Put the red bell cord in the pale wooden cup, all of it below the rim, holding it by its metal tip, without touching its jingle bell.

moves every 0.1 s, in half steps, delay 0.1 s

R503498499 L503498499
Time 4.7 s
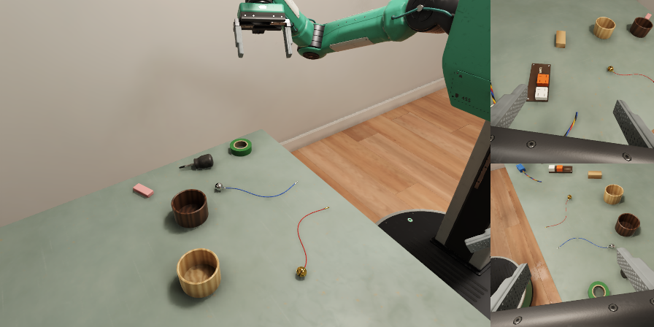C539 R508591464507562422403487481110e552618558 L572610318419559506508502600110e693629304

R504498498500502500500
R506500492501506498493
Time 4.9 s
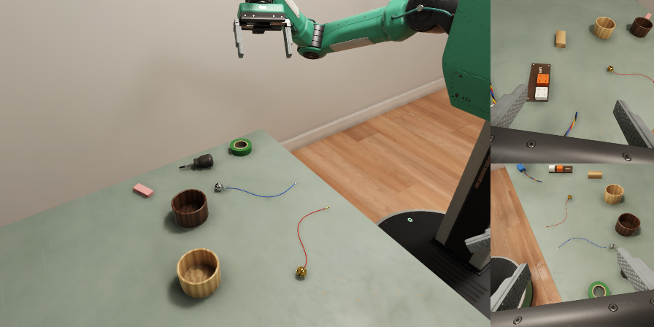C539 R508591464507562422403487481110e552618558 L572610318419559506508502600110e692629304

R511506481502512497500 L502498501
R518510466505520496493
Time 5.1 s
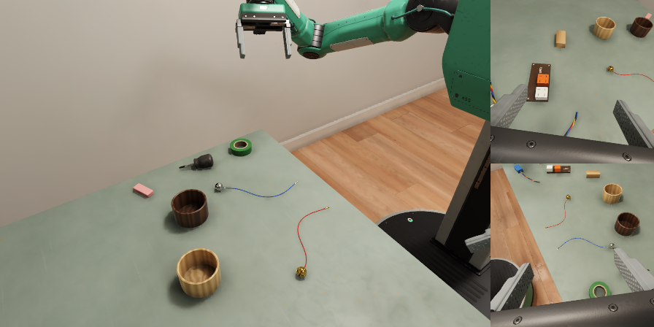C539 R508592463505563422402488484103e552618558 L572610318419559505508502600110e693628304

R523514455506528495500
R528518446507532493492
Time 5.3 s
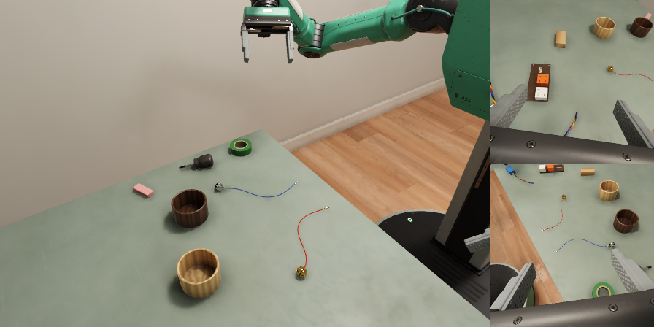C539 R510593459500564423401490492096e552618559 L572610318419559505508502600110e692629304

R531522441508534491500
R532526440508536491493e478474492
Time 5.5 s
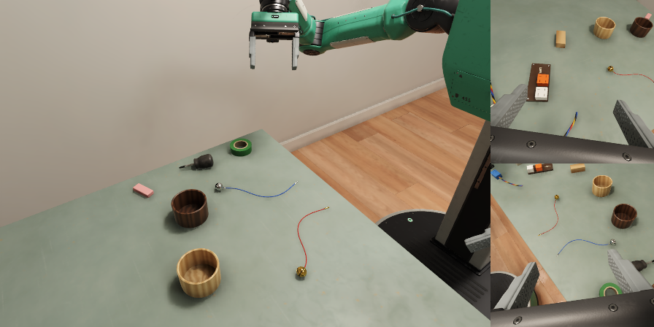C539 R513596453493567426400493504088e552616559 L572610318419559505508502600110e692629304

R535528439508536491500e470482480
R536530437508534491492e460496460
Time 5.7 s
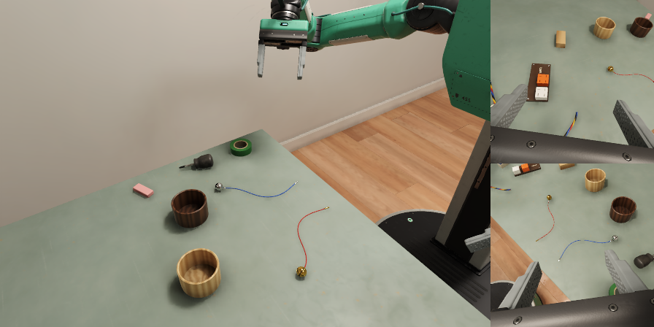C539 R516599447485570430401496517081e550612559 L572609318419559505508502600110e692628304

R537532436507534493500e452512435
R538536434507536493492e450534414
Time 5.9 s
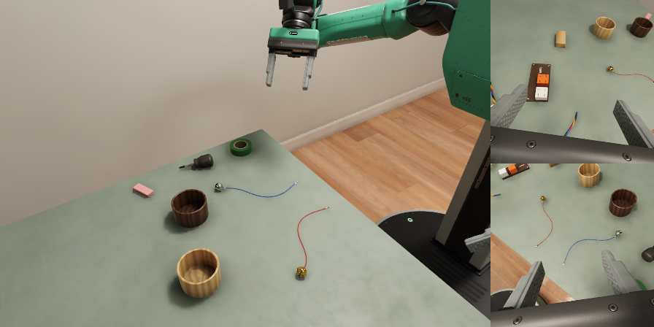C539 R520602440479572434404499529073e546611555 L572610318419559505508502600110e692628304

R537536436506536492500
R539538437507536490491
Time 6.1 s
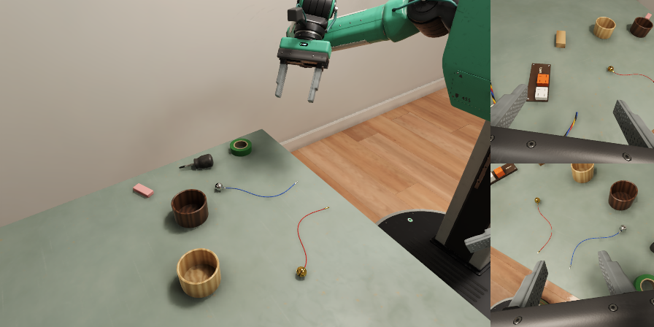C539 R523606433473575439409500541065e541615547 L572610318419559505508502600110e692628304

R539542437508534491500
R539546437508534491491
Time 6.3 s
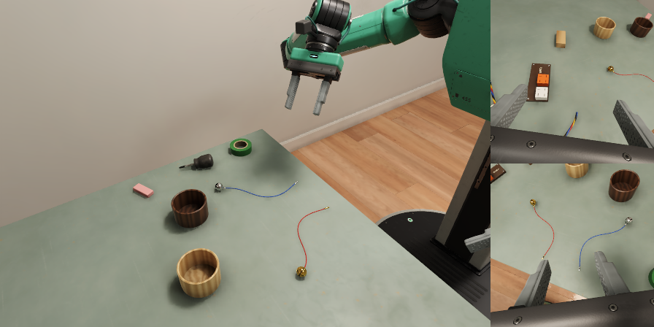C539 R527611426468577445415502553056e536619536 L572610318419559505508502600110e692628304

R538548439508536491500e472524389
R537550440508536491490e468494405
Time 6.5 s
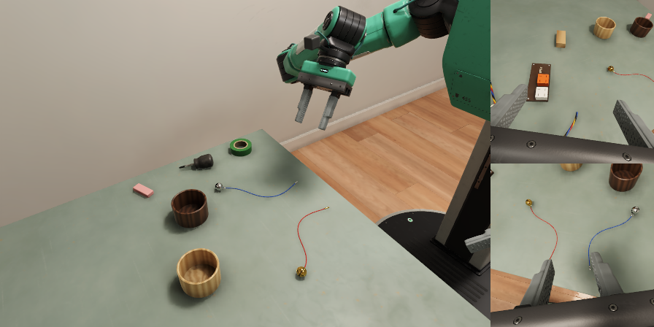C539 R531616419464580452422503563047e533623523 L572610318419559505508502600110e692628304

R534552443508534491500e469478415
R531556448508534491497e476478418
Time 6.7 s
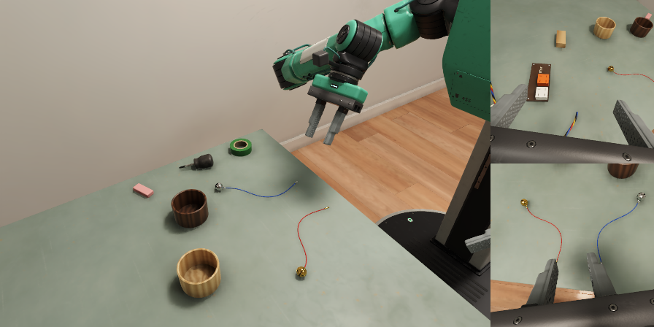C539 R535621413460582459431503573037e529623513 L572610318419559505508502600110e692628304

R527562451508534491500e483484423
R522568454508536491500e488486426
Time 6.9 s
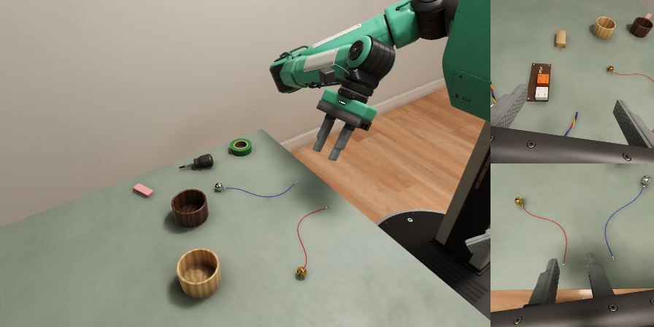C539 R538628408458585467441502581034e527621504 L572610318419559505508502600110e692629304

R515570461507534490500e490484440
R508568471506528492500e492480458
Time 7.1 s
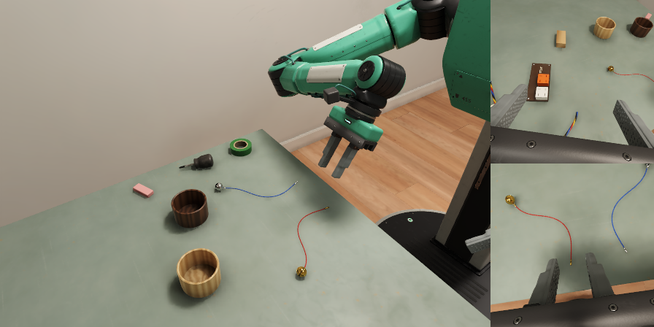C539 R540635403457587476452501588034e525619496 L572610318419559505508502600110e692629304

R501556484503520495500e494484477
R497538493502512497500e495488489
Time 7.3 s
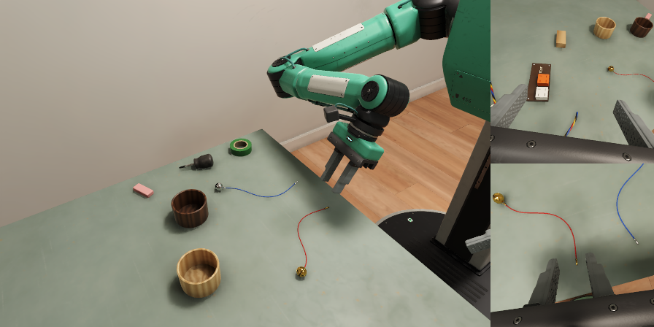C539 R540642400457588482461500592034e525617492 L572610318419559506508501600110e692628304

R497520501501506498500e497492498
R499506502
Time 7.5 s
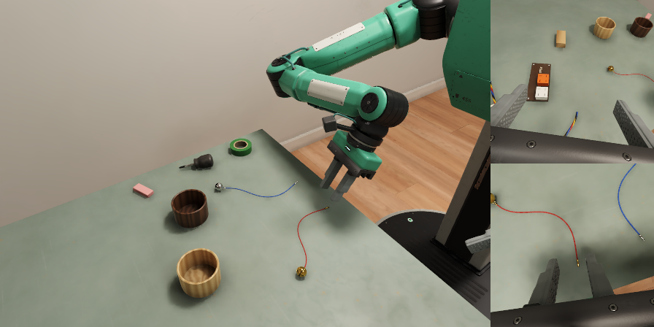C539 R539646399457589484465500593034e524616490 L572610318419559506508502600110e692629304

hold
hold
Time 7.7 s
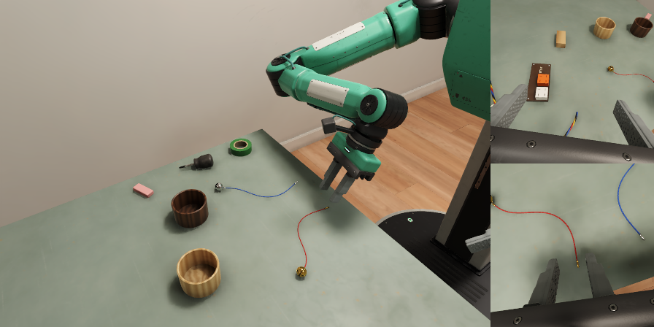C539 R539646399457589484465500594034e524616490 L572610318419559506508502600110e693628304

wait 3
R501496503
hold
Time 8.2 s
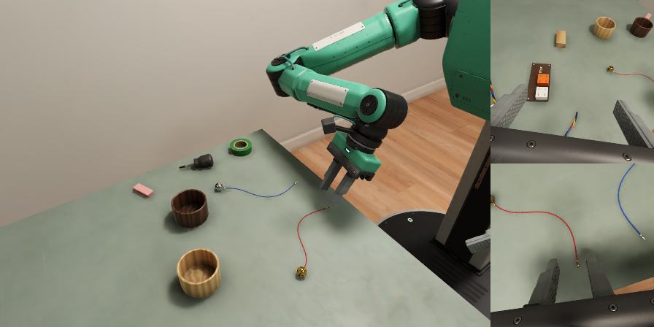C539 R539646399457589484465500594034e524616490 L572610318419559506508502600110e693628304

hold
R501500503500500500497
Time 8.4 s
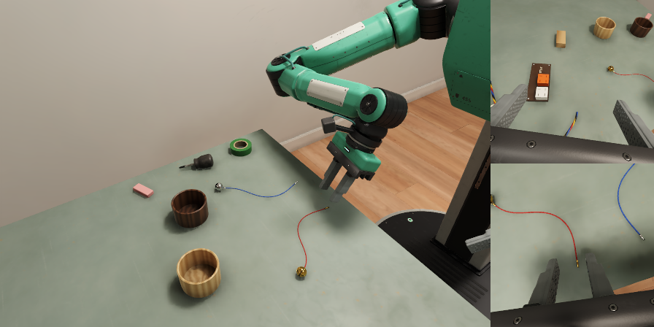C539 R539646399457589484465500594034e524616490 L572610318419559506508502600110e693628304

R501504503e497494501
R499512504500500500492e494488505
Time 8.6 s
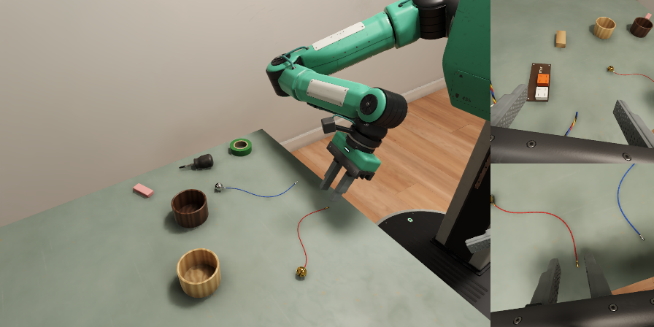C539 R539646399457589484465500594031e524616490 L572610318419559506508502600110e693628304

R497522505e492484512
R494532505500498500496e493482514
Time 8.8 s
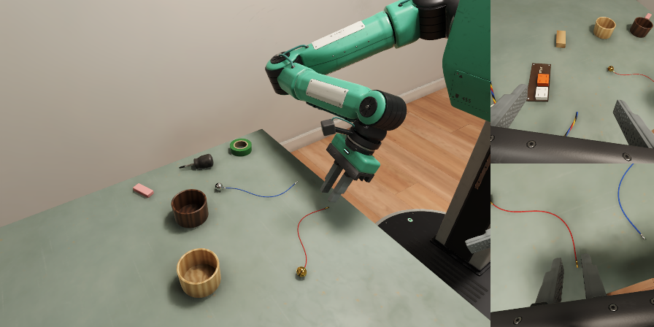C539 R539648400457589484465500594023e523614491 L572610318419559506508502600110e692629304

R497536505e496490512
R499536504
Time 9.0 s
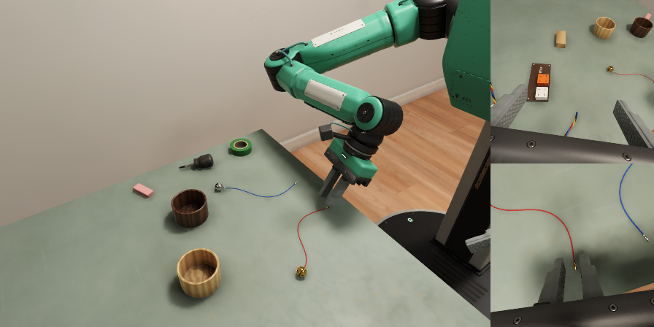C539 R538652400457589484464500593019e522612492 L572610318419559506508502600110e692628304

R501528503
R501520503
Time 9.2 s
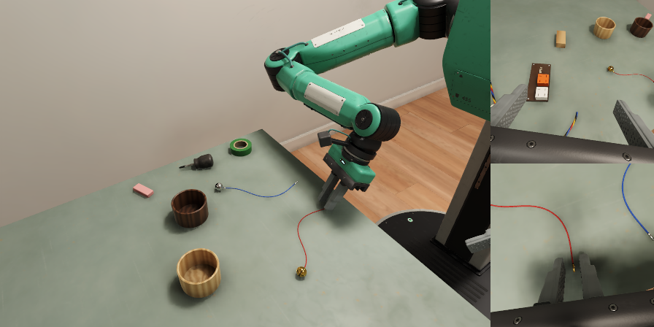C539 R538656400457589484464500593019e523613493 L572610318419559506508502600110e693628304

hold
hold
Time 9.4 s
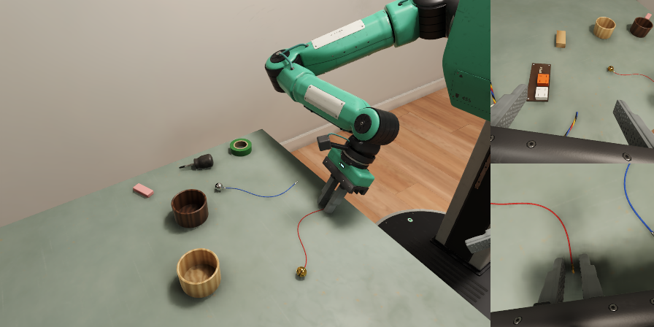C539 R538657400457589484464500593019e523614493 L572610318419559506508502600110e693628304

hold
R500500500500498500481
hold
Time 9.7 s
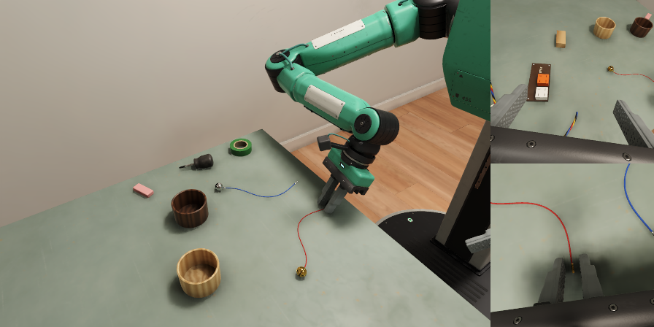C539 R538657400457589484464500593019e523614493 L572610318419559506508502600110e693628304

R501500503500500500500
hold
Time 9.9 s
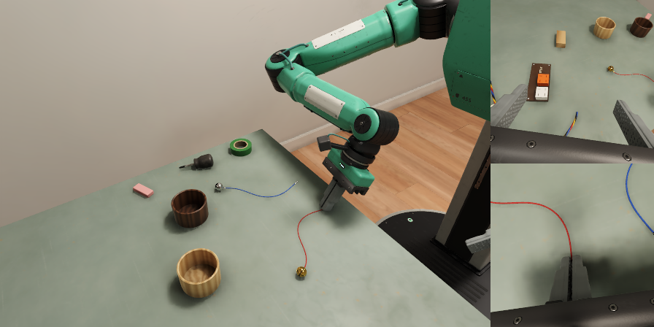C539 R538657400458589483463500593002e523614494 L572610318419559506508502600110e693628304

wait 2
R498494496
R495484487
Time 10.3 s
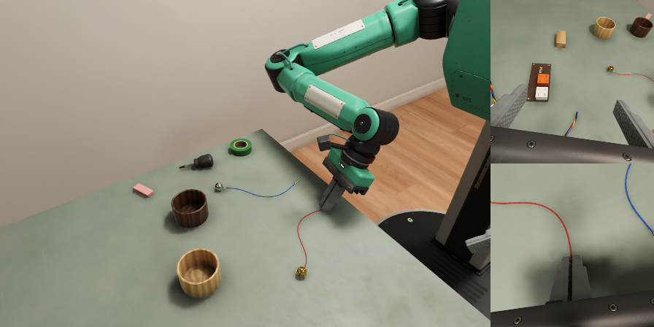C539 R538657400458589483463500593002e523614494 L572610318419559506508502600110e693628304

R488468472
R482454459
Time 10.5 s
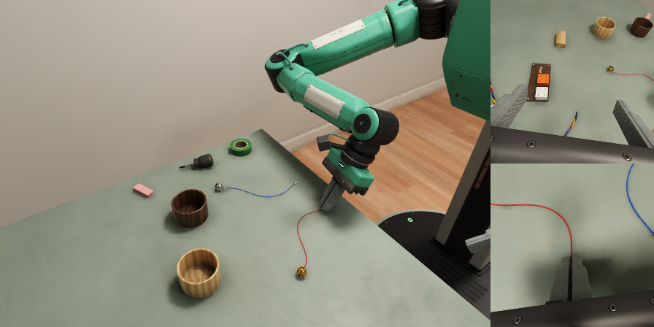C539 R538656399458589484463500593002e523613492 L572610318419559506508502600110e693628304

R478438444499498502500
R475426431
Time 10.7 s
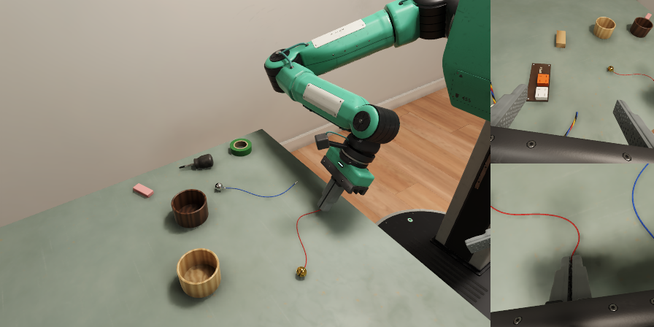C539 R536652394458589484463500593002e522611488 L572610318419559506508502600110e692628304

R471420426499496502500
R470418423498496503500
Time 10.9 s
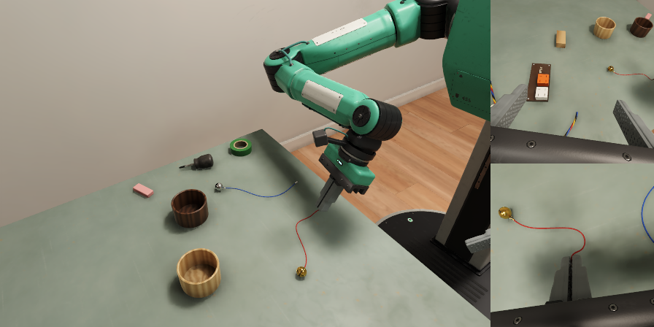C539 R533645387457589483463500593002e522608482 L572610318419559506508502600110e692628304

R469416422498496503500
R469416425498496503500
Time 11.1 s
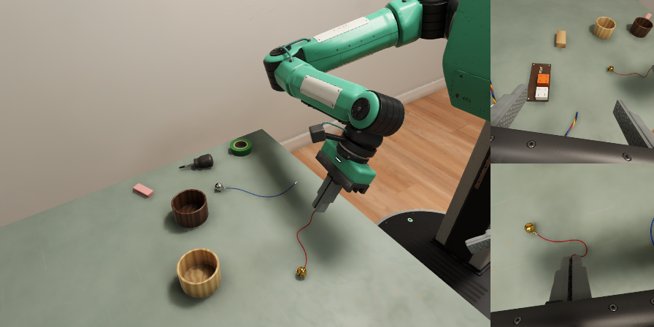C539 R530636379457588482461500592002e521603475 L572610318419559506508502600110e692628304

R470416428498496503500
R474418436498496503500
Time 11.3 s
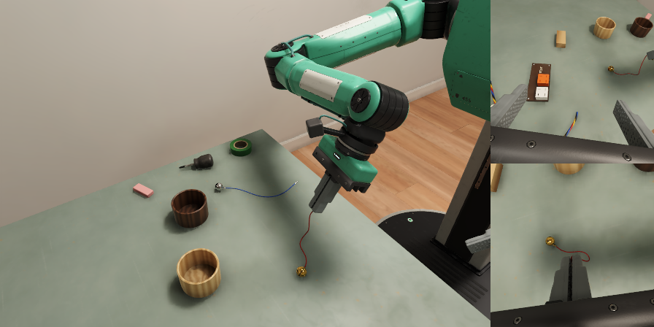C539 R526628371456588481460499592002e522598467 L572610318419559506508502600110e693628304

R479418449498496503500
R483416464496496502500
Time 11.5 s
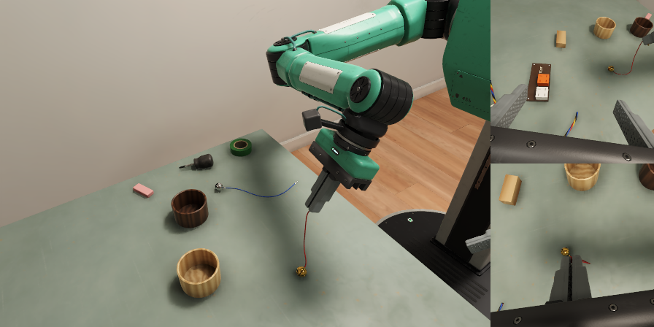C539 R523619363456588481459499591002e523593461 L572610318419559506508502600110e693628304

R489418480496496502500
R491418492498496503500
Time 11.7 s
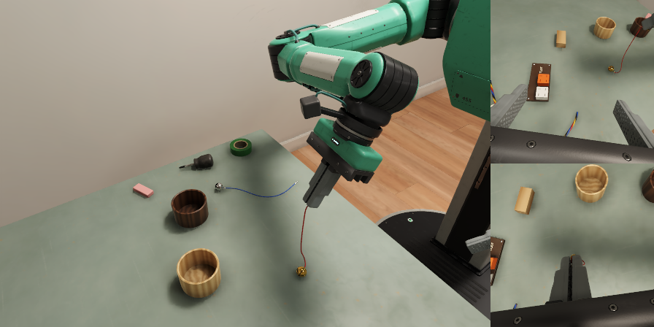C539 R521611359455587479458500591002e523588457 L572610318419559506508501600110e693628304

R487418498498496503500
R479416502498496503500
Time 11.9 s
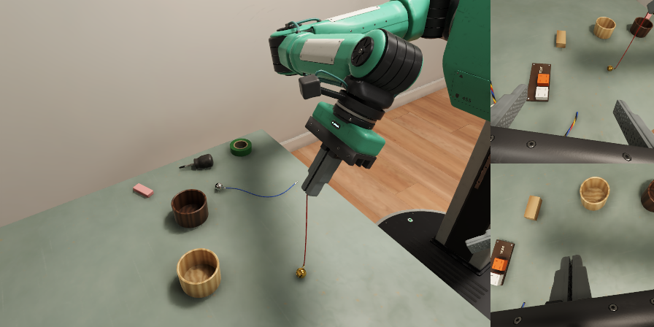C539 R520602357455586478456500590002e524583456 L572610318419559506508502600110e693628304

R466418503498498503500
R454418503498498503500
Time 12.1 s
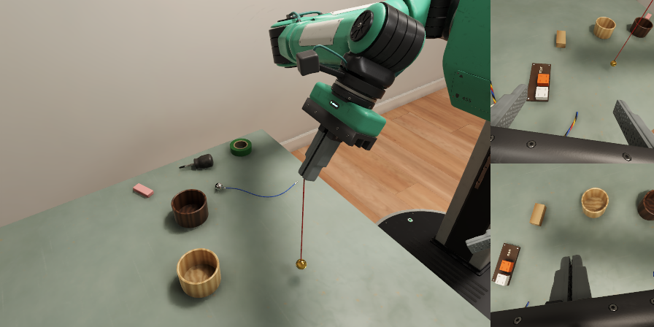C539 R518594357454586477455500589002e524578455 L572610318419559506508501600110e693628304

R446420501498496503500
R437422500
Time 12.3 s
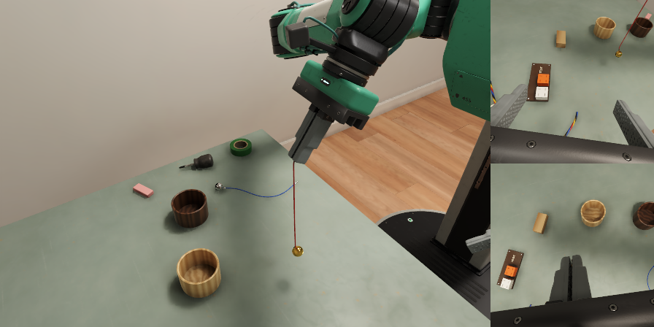C539 R514585357454585476454500589002e524573455 L572610318419559506508502600110e693628304

R424434501499498502500
R415448500499498502500
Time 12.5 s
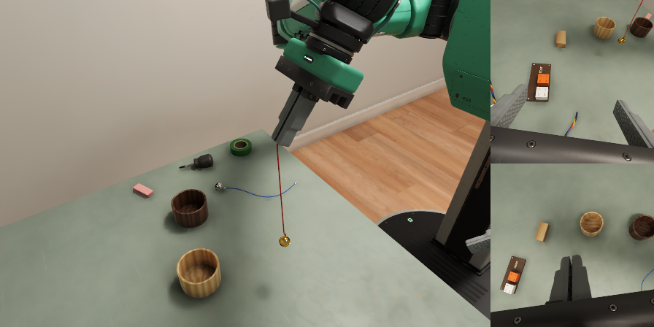C539 R507577357453585475453500588002e524568455 L572610318419559506508502600110e693628304

R411464499
R413480499
